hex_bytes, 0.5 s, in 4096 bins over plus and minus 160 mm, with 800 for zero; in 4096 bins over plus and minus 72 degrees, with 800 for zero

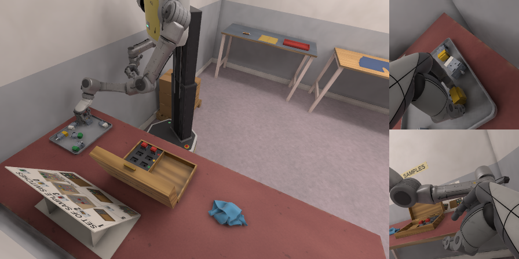R -354 685 1154, 59 37 -72, -59 -41 -70, 21, tips 14 25 134, 16 76 136, 7 47 80, -11 44 71. L -619 827 831, 5 100 -4, 46 1 89, 15, tips 15 -30 135, 16 -74 137, 7 -47 80, -11 -44 71. Base. Camera 847, 7 71 70, 100 -10 0

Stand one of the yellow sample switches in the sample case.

7FE803801800800800CCB8008008008008008008008008008008008007EF7FF6BF800800800FFF7FA80A7F48008008008008008008008007F2800800800
